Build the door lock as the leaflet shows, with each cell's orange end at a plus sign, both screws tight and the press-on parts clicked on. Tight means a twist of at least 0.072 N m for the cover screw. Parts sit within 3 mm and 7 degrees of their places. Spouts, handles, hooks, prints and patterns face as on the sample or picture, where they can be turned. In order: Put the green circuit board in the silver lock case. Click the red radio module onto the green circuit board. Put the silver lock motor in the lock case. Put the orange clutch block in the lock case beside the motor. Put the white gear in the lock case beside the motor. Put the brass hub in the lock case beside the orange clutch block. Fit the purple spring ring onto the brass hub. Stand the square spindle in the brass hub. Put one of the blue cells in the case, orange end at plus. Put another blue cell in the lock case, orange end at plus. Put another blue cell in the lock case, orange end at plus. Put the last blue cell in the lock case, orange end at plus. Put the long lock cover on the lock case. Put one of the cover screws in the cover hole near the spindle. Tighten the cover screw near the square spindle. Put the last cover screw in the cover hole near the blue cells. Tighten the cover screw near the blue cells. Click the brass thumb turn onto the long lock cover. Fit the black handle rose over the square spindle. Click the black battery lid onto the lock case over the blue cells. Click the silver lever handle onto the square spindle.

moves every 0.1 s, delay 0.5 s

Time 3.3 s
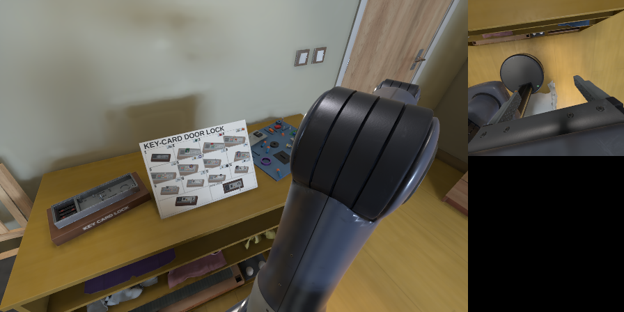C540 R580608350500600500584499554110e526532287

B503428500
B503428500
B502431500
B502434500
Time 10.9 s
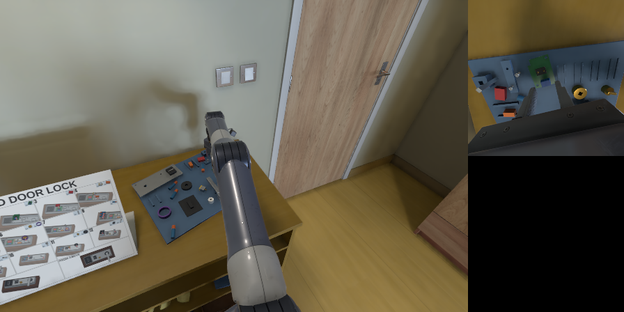C540 R482673440500600500574500433039e497597358

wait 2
R501502499
R501505499
R500507499
R500507499
R500507499
R500507499
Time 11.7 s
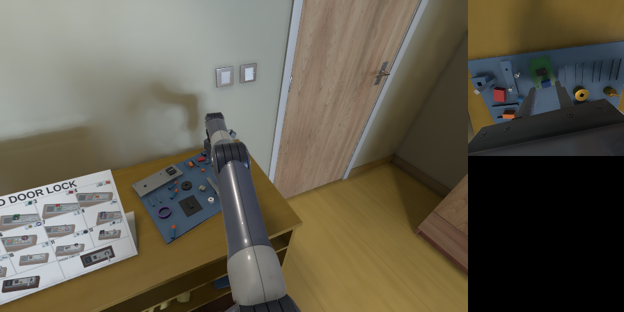C540 R482674440500600500574500433039e497598358

R500507499
R500506499
hold
hold
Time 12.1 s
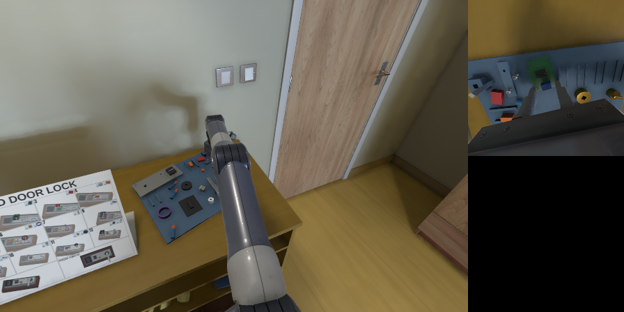C540 R482677440500600500574500433039e497599359

hold
R501499499500500500462
hold
hold
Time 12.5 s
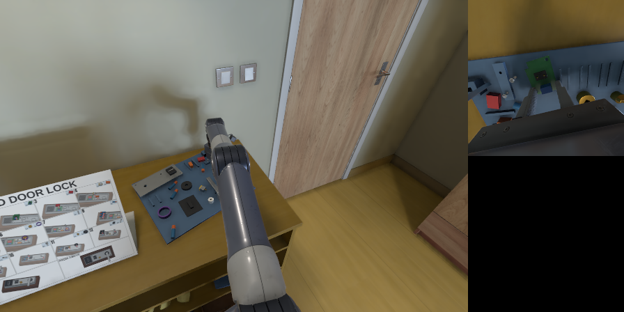C540 R482680440500600500574500433039e497601359

hold
hold
hold
hold
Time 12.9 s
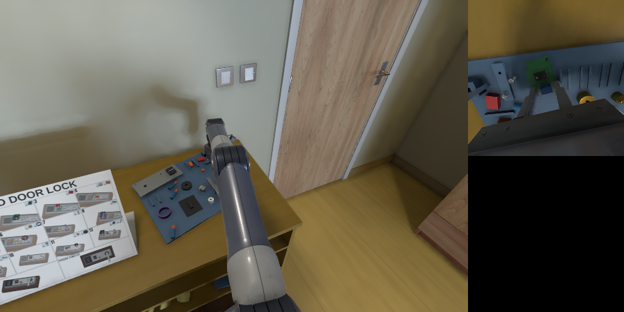C540 R482680440500600500574500433031e497601359

hold
R500494499
R500487499
R499476498501499500500
R498469494501498500500
R492467481500495500500
R486470467499492500500
